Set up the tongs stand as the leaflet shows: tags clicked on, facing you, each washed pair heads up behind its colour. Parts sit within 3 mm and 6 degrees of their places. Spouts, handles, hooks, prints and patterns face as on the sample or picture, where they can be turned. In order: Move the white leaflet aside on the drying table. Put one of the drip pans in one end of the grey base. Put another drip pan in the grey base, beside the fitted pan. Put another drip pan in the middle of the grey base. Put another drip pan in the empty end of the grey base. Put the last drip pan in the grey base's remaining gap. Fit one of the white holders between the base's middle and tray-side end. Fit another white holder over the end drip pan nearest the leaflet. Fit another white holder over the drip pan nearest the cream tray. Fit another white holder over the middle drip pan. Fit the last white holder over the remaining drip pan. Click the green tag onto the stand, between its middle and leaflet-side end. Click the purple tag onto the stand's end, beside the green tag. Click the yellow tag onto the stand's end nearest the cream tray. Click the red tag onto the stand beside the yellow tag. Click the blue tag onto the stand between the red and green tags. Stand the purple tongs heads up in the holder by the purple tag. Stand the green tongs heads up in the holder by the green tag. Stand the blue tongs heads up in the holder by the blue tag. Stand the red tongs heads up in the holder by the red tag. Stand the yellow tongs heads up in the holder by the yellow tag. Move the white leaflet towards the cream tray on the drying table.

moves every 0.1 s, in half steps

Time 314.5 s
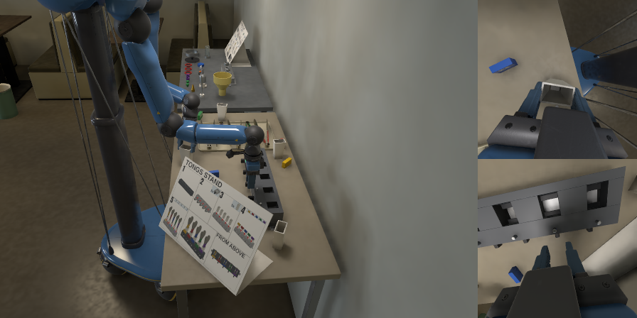C536 R519723512499600500510500400033e441663525 L447727576488594468407500536057e395665648

L566462483500490500500
L587460479502488500500
L597460476502488500500
L599460477502486498500
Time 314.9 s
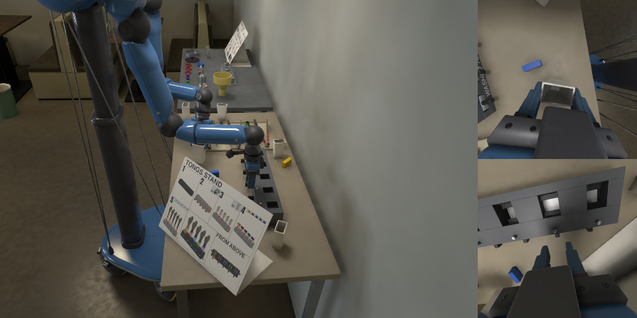C536 R519723512499600500510500400033e441663525 L465718572490594468404500528057e406667638

L601462479500486498500
L601462481500486498500
L601462481500486496500
L601464481500486496500
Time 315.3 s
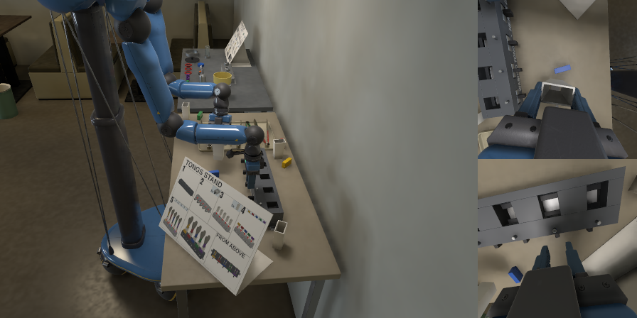C536 R519723512499600500510500400033e441663525 L487710567495594467402501518057e423665627

L603468481500486498500
L605472481500484498500
L605478481500484498500
L605484479500482498500
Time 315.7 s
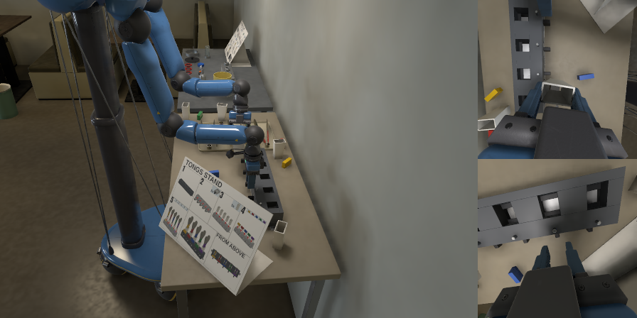C536 R520723512499600500510500400033e441663525 L511704563500594467400502506057e441659619

L601492479500482500500
L595504480498484502500
L576516484498486502500
L550524487498488502500
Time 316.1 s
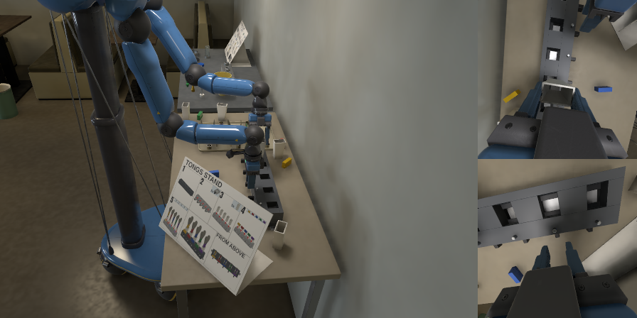C536 R520723512499600500510500400033e441663525 L531705558502594467400500494057e458648612

L525524493
L508518497
L500510500
R500498500
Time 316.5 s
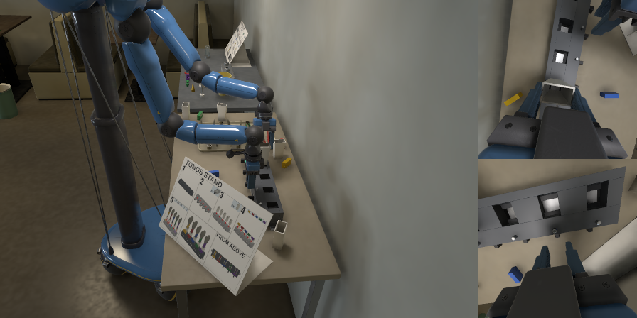C536 R520723512499600500510500400033e441663525 L535709557503594466400500491057e462644611

hold
L498500500
hold
L498502502500498500500
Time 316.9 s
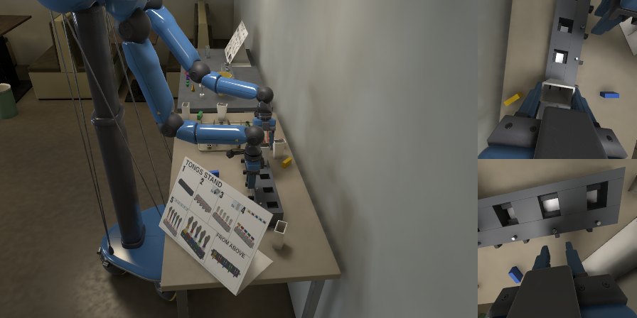C536 R520723512499600500510500400033e441663525 L535709557503594466400500491057e461645611

L497506506
L497510506
L498510502
L500510500
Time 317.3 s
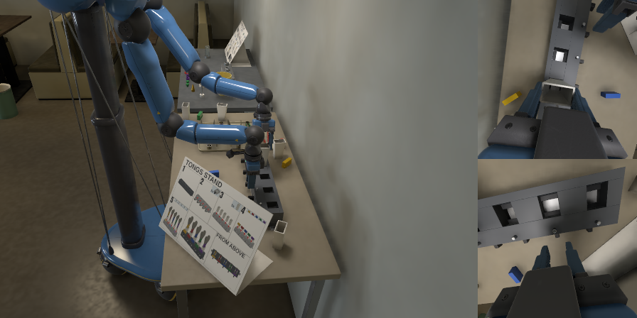C536 R520723512499600500510500400033e441663525 L534711558503594466400500490057e461645612

L500512500
L500516500
L498518500
L498518500
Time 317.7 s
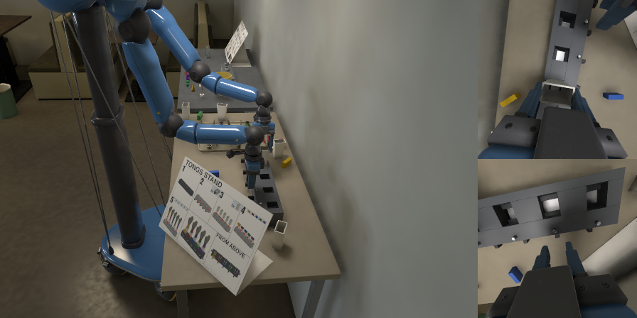C536 R520723512499600500510500400033e441663525 L535715558503594466400500490057e461645611

L498518500
L498514500
L498510500
L498508500
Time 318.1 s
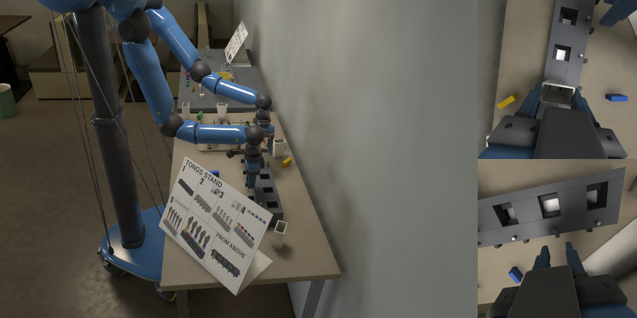C536 R520723512499600500510500400033e441663525 L535718558503594466400500490057e462644611

hold
hold
hold
R500500500500500500540 L498506502500500500522
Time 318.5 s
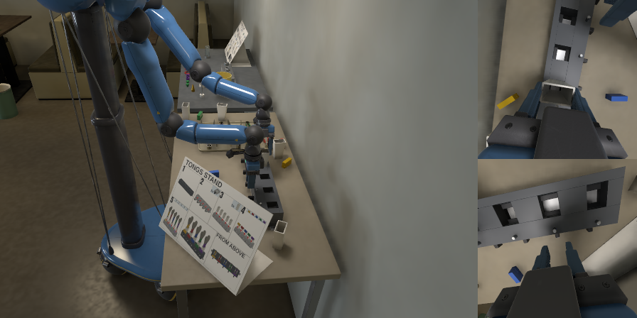C536 R520723512500600500510500400033e441663525 L535718558503594466400500490057e463644611

R500500500500500500540
R500500500500500500540
R500500500500500500540
R500498500500500500536
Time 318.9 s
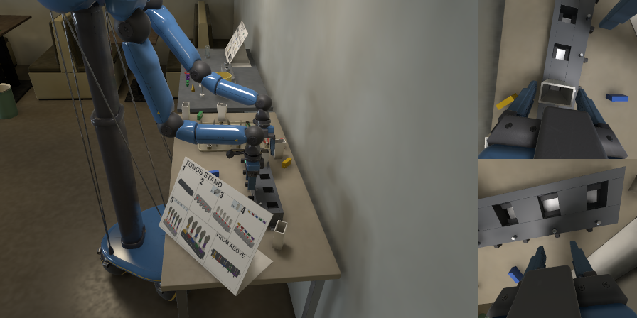C536 R520723512499600500510500400057e441664525 L534719558503594466400500490079e462644611

hold
hold
R500500500
R503500494500502500500 L500494500
